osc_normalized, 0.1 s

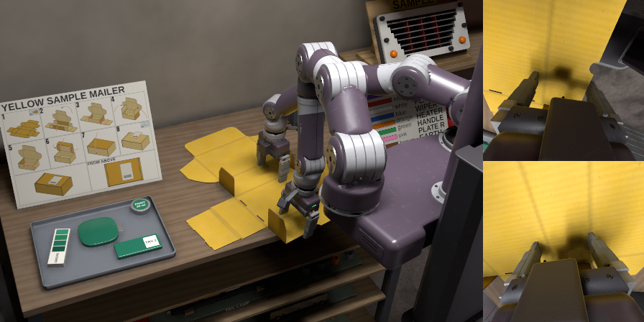R 547 14 865, 0 0 -100, 100 5 0, 93. L 323 95 861, 12 1 -99, -99 -5 -12, 94. Base. Camera -667 990 2050, 65 -46 -60, -56 -83 3

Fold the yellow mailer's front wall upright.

[0.000, 0.000, 0.000, 0.000, 0.000, 0.000, -0.99, 0.003, 0.001, 0.000, 0.000, 0.000, 0.000, -1.00, 0.000, 0.000, 0.000]
